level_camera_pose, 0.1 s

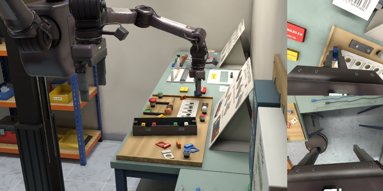R -140 309 883, 0 100 0, -24 0 -97, 110. L 252 650 1753, 0 100 0, 6 0 -100, 14. Base. Camera 711, -1 35 94, 100 4 0
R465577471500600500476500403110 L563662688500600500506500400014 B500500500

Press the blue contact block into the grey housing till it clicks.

L557660679500600500523500403000
